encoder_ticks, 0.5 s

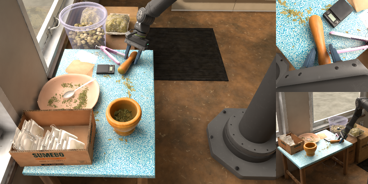R joints -21 98 42 46 40 54, 622 344 21, -3 49 -87, 94 31 14, 48. Camera -98 977 859, 48 -45 -75, -69 -72 0
1808,3161,2531,2574,2506,2667,48

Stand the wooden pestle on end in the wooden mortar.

1808,3154,2539,2575,2505,2666,0
